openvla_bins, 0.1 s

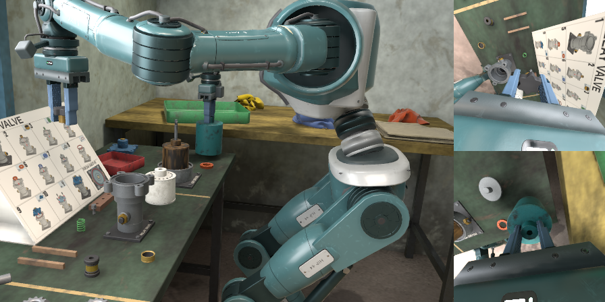R -60 -111 1484, -4 96 26, 29 -24 93, 31. L -325 -68 859, -5 96 26, -82 -19 54, 37. Base. Camera 1057, 5 -96 -26

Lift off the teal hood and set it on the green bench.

128 130 129 128 128 128 0 128 128 128 128 128 128 75 128 128 128
